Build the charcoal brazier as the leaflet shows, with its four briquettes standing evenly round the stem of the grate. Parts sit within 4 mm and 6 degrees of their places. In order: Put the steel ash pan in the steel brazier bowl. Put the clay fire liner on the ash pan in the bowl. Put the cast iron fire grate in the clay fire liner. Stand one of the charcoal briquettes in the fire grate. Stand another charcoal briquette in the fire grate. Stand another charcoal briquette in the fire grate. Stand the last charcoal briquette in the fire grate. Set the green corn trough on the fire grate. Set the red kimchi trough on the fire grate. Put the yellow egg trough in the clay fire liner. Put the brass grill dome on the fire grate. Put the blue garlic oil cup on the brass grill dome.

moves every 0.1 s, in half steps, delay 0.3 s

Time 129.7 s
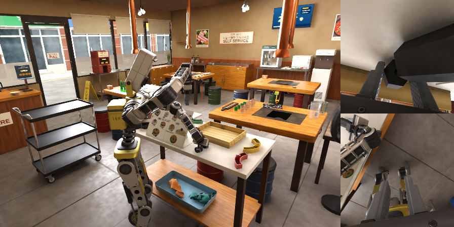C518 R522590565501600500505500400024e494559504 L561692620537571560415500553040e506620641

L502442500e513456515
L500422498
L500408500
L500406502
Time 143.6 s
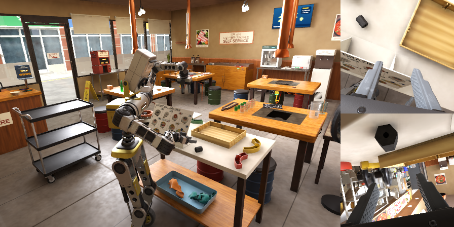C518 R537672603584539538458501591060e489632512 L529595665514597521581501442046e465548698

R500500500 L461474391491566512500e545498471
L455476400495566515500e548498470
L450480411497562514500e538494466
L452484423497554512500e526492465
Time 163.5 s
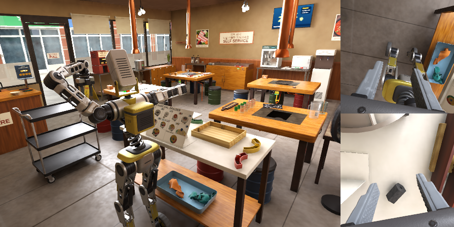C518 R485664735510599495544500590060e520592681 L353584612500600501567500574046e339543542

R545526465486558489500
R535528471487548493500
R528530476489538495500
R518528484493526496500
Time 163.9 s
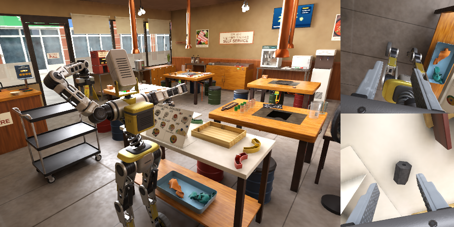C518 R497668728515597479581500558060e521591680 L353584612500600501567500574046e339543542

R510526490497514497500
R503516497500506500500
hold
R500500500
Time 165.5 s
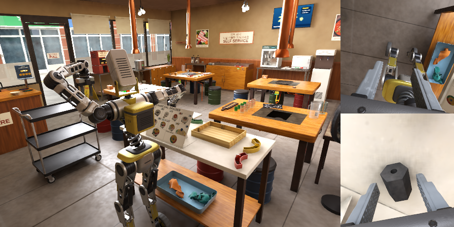C518 R505692720510594467595500530060e517595685 L353584612500600501567500574046e339543542

hold
R498500500500500500460
R500500500500500500460
R500500500500500500460
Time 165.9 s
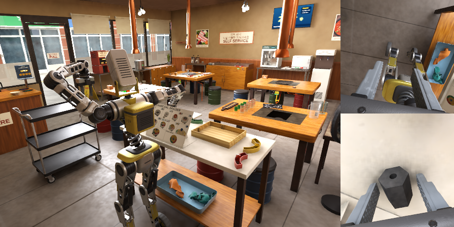C518 R505693719510594467595500530060e517595685 L353584612500600501567500574046e339543542

R500500500500500500490
R500500500500500500490
R500500500500500500490
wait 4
R500484500
R504468501500496500500
R527454500500484500500
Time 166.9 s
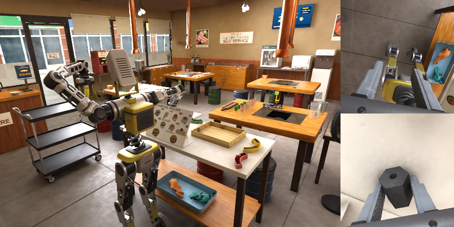C518 R505693719510594467595500530040e517595685 L353584612500600501567500574046e339543542

R554450496500468500500
R586458491500450500500e530474458
R608472485498436500500
R613484480498434500500
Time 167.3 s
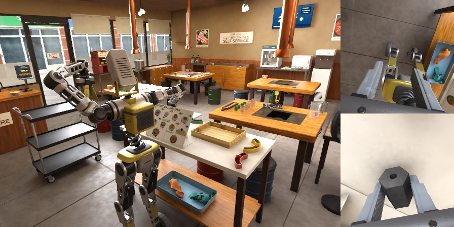C518 R509686719513594468592500538040e521591680 L353584612500600501567500574046e339543542

R608492475500436500500
R597500471500442500500
R584508472500450498500
R560524479500464498500
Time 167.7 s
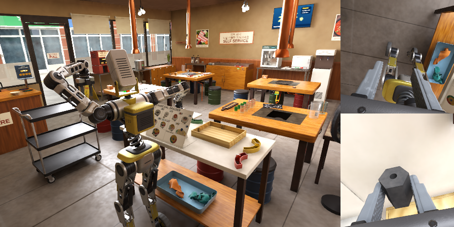C518 R531681716525594477567500575040e526584671 L353584612500600501567500574046e339543542

R536538488500478500500
R515544495500490500500e500520510
R504542499500496500500
R498534500
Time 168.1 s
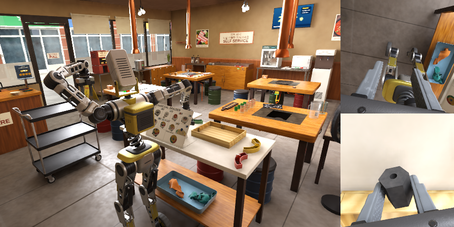C518 R547684710532594486539500592040e528583667 L353584611500600501567500574046e339543542

R500522500
R500510500
R500504500
hold
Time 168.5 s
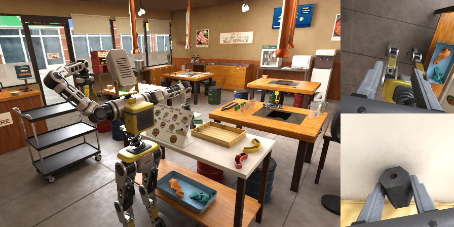C518 R548692710532594487536500593040e527586669 L353584612500600501567500574046e339542542

hold
R500500500500500500512
hold
R500500500
hold
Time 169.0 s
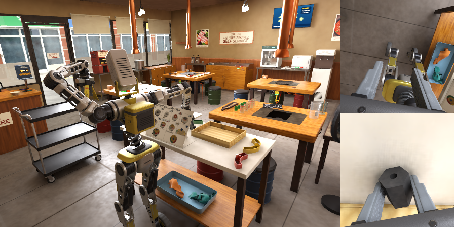C518 R548693710532594487536500593040e527587670 L353584612500600501567500574046e339542542

R500492500
R500480500
R498460500499500496500
R496442501498500491500
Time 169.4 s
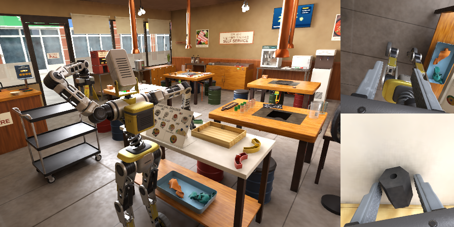C518 R548693710532594487536500593052e527587670 L353584612500600501567500574046e339542542

R489440504491500477508
R480454508483500457500
R471470512480500444500
R471480512480500444500
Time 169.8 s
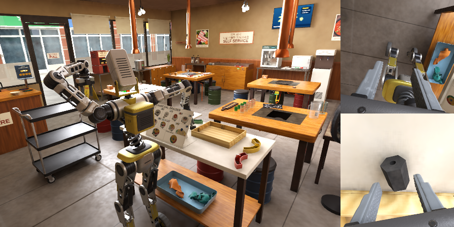C518 R547682710540591485536500593060e527582667 L353584611500600501567500574046e339542542

R475484511480502450500
R480488508485502460500
R484494507488500471500
R489498504492498480500
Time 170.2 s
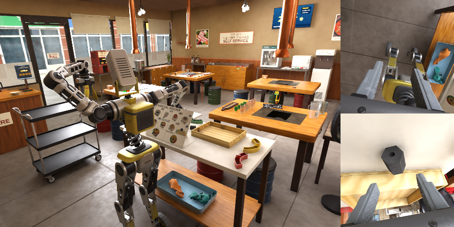C518 R542677712567569474536499593060e522585678 L353584612500600501567500574046e339542542

R493500503494500488500
hold
R498502500
hold
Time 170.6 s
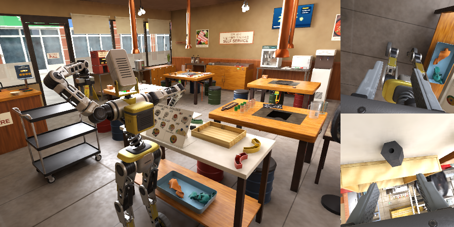C518 R539676714579553470536500593060e516593686 L353584612500600501567500574046e339542542

hold
hold
R506512499
R513526497
R518544494500498498500
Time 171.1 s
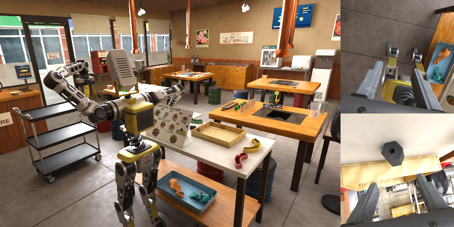C518 R538676714580552469537500593060e516595686 L353584612500600501567500574046e339542542

R520552492
R520550492
R516542493
R509532496
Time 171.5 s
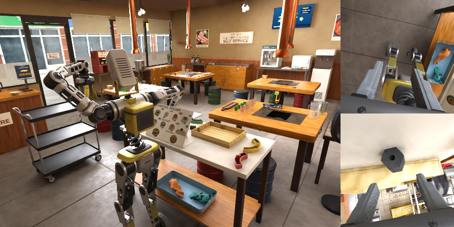C518 R541683713580551469536500593060e513598689 L353584612500600501567500574046e339542542

R507522497
hold
hold
R500500500
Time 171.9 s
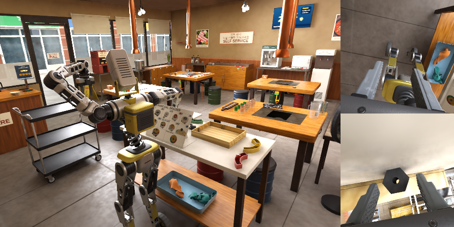C518 R544690712580551469536499593060e511602690 L353584612500600501567500574046e339542542

R500500500500500500460
R500500500500500500460
R500500500500500500460
R500500500500500500490
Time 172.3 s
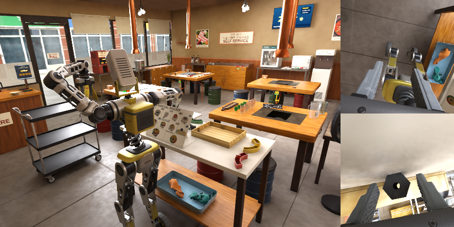C518 R545692711580551470536499593048e511603691 L353584612500600501567500574046e339542542

R500500500500500500490
R500500500500500500490
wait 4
R500486500
R498468502500502502500
R490444508501508504500
R478428518503518507500
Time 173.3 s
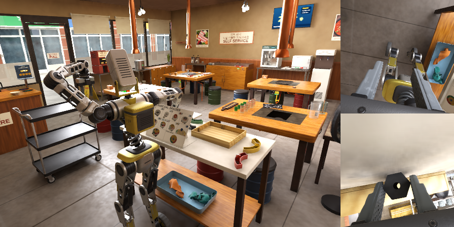C518 R545691711580551470536499593040e511603691 L353584612500600501567500574046e339542542

R453424537507534514500
R428432554512550521500
R413442560518560522500
R407452559520560521500
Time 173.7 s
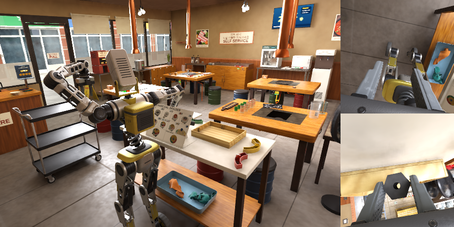C518 R539677716572557461548499588040e515596687 L353584611500600501567500574046e339542542

R412462552519554517500
R425472543517546514500
R437480533516538510500
R442482530515534507500
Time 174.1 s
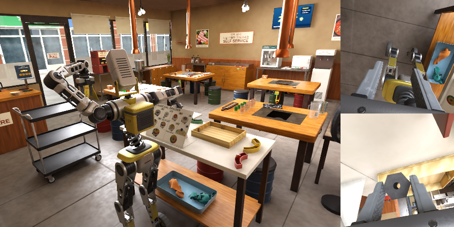C518 R520666728541573445580499560040e510600692 L353584612500600501567500574046e339542542

R424478536519542508500
R402474545525554508500
R391472545529560507500
R392474541530558503500
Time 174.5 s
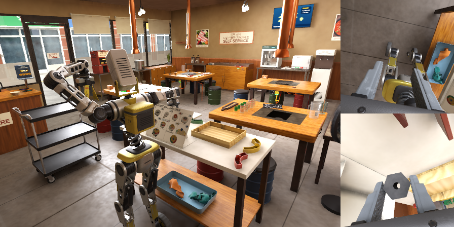C518 R508662734523581445592499538040e507602694 L353584612500600501567500574046e339542542

R400476535529556500500
R403478531527554500500
R406480526525552497500
R407482522524550493500
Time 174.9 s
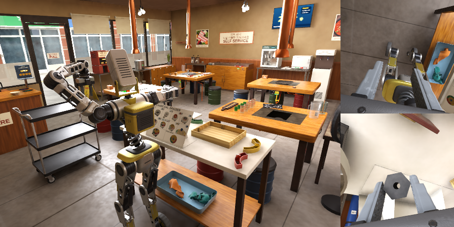C518 R486656744500591459600499496040e504602696 L353584612500600501567500574046e339542542

R410482517523550491500e492494506
R413484513521550490500e488498510
R416486510519548488500e478500516
R415486505520548486500
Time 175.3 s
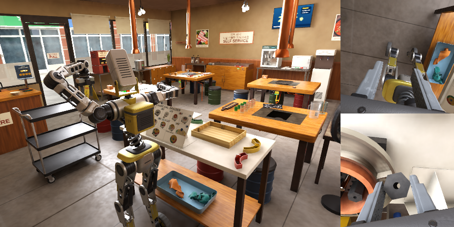C518 R463652749491598481589499455040e503601697 L353584612500600501567500574046e339542542

R416486501518548486500
R416488498516548483500
R421490495514546483500
R426492490512542484500
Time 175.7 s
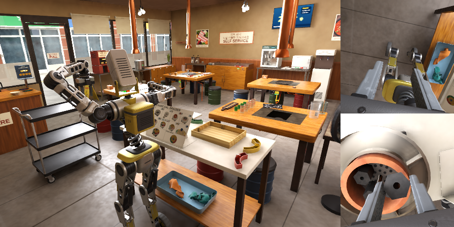C518 R445649751498600498568500427040e496602701 L353584612500600501567500574046e339543542

R439496488509536486500
R451500489507530487500
R465506492504522491500
R477508495501514494500
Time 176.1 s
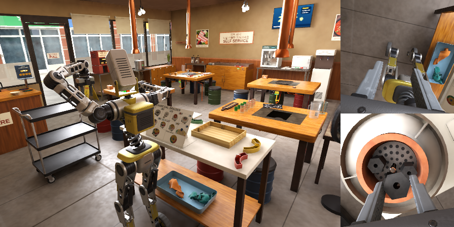C518 R429647749511599505543500410040e482604706 L353584612500600501567500574046e339542542

R490506498
hold
R500500500500500500500
hold
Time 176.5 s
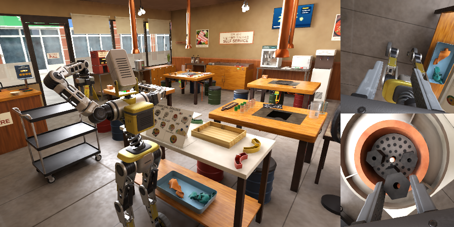C518 R424648748516599506532500405040e476605707 L353584612500600501567500574046e339543542

R502500500500500498500
R516500504502500492500
R531500509506500483500
R551500518509500471500
R569506522510502463500
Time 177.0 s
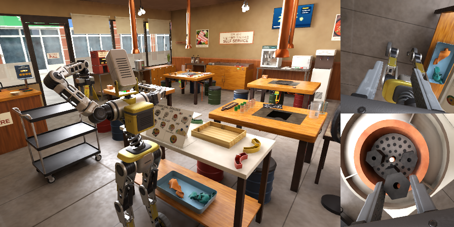C518 R424648748517598506532500405040e476605707 L353584612500600501567500574046e339543542

R571520522510502463500
R560538518509500467500
R533550509506500481500
R509560504
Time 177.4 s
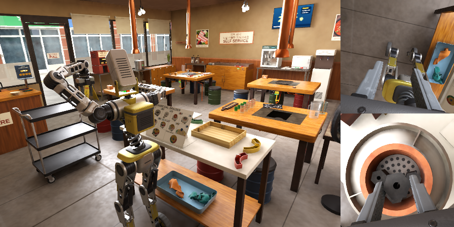C518 R434649751535593511531499405040e476604707 L353584612500600501567500574046e339543542

R500560500
R500556500e496512499
R500546500
R500538500
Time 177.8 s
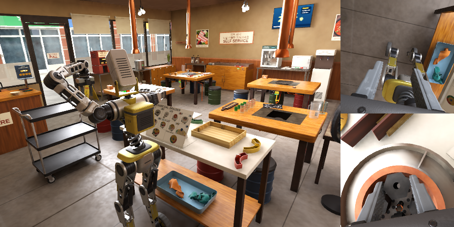C518 R442659754549586515531499405040e476608707 L353584612500600501567500574046e339543542

R500530498
R500520500
hold
R500504500
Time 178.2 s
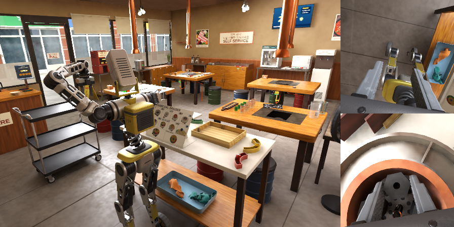C518 R442669754549586515531499405040e475611706 L353584612500600501567500574046e339542542

hold
hold
R500500500
hold
hold
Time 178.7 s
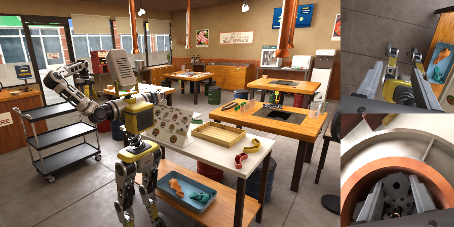C518 R442672753549586515531499405040e475612706 L353584612500600501567500574046e339542542

hold
R500500500500500500510
R500500500500500500506
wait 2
R500496500
R500482500
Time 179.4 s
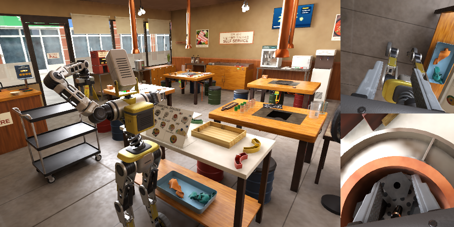C518 R442672754549586515531499405046e475612706 L353584612500600501567500574046e339543542

R502460500
R506436499
R529428500500496502483
R574448498499488504500
R613476497497482505500
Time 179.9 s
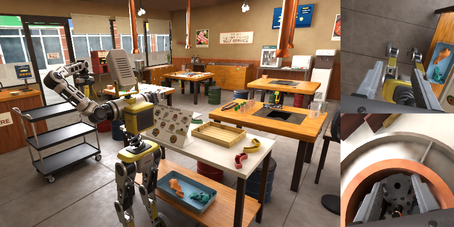C518 R443666753548586515531499405045e477609706 L353584612500600501567500574046e339543542

R628494496496480507500
R628500496496480507500
R628504496496480507500
R628506496496480507500
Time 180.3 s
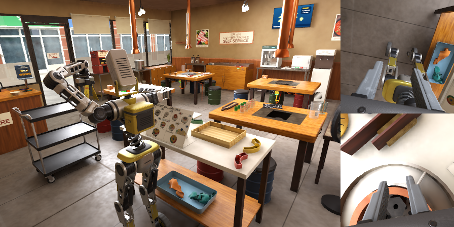C518 R460657753544588518540499408029e498603700 L353584612500600501567500574046e339543542

R628508496496480507500
R628510496494480507500e563468430
R628512496495480505500e552478434
R626516496495482505500
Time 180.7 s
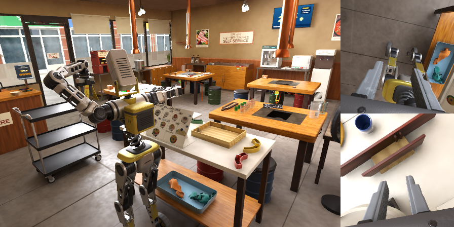C518 R488658752536591522553500416029e517594685 L353584612500600501567500574046e339543542

R626518496494482507500
R624520495494480507500
R616522495497480505500
R599524496497484503500
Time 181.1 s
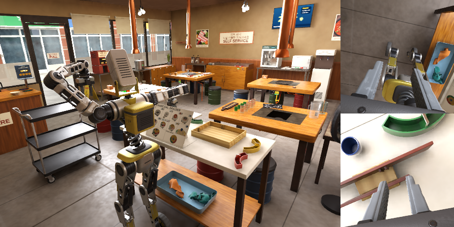C518 R512660751529593523564499423029e525591675 L353584612500600501567500574046e339542542

R579526497498488502500
R558526499498490502500
R535524500
R519520498
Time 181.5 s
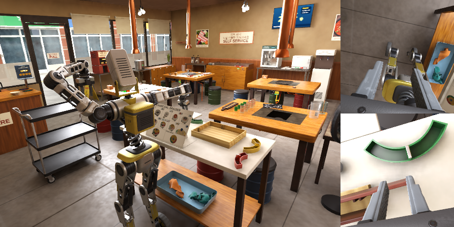C518 R538666750522595524574500433029e528591669 L353584612500600501567500574046e339542542

R506510499500498500500
hold
hold
R503514505
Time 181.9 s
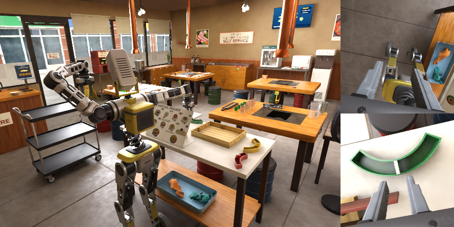C518 R545670750520595524576500435029e528592670 L353584612500600501567500574046e339542542

R508528510498500500500
R511544515
R511554515
R511552513
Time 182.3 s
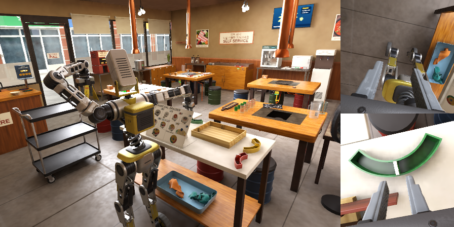C518 R546672751520595524577500436029e527593672 L353584611500600501567500574046e339542542

R510542510
R506532508
R505522505
hold
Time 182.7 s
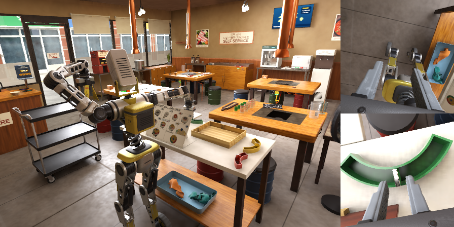C518 R548683754520595523577500436029e522598679 L353584612500600501567500574046e339542542

hold
R500500500
hold
hold
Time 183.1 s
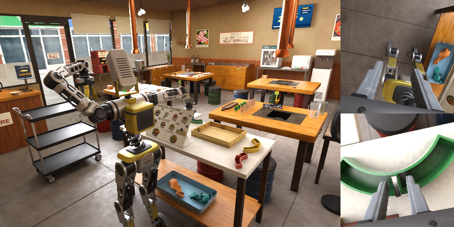C518 R549687755520595523577500436029e520599681 L353584612500600501567500574046e339542542

R500500500500500500471
hold
hold
hold
hold
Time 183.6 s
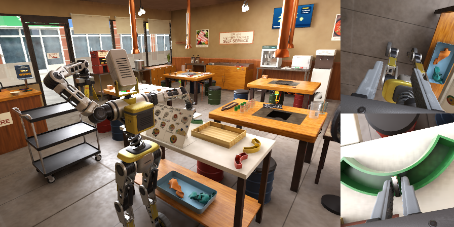C518 R549687755520595523577500436007e520599681 L353584612500600501567500574046e339542542

hold
R500486500
R500470502
R493442503500502500500
R481420510500504500500
R455408525500508500500e508490490
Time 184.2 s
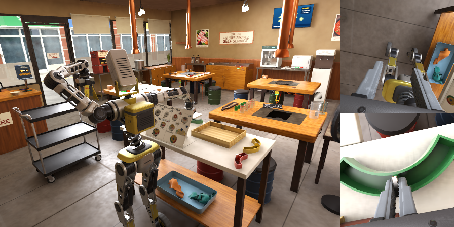C518 R549685755520595523577500436007e521599681 L353584612500600501567500574046e339542542

R428414537500512500500e494496509
R407426547502516500500
R395442546500520500500
R387452544500520500500
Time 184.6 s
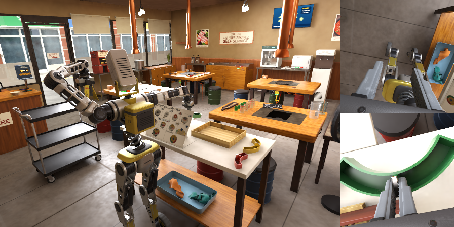C518 R542668758521595522574500433007e524596677 L353584612500600501567500574046e339542542

R382460541500520500500
R380466534502520500500
R376472530502520498500
R374476523500520500500
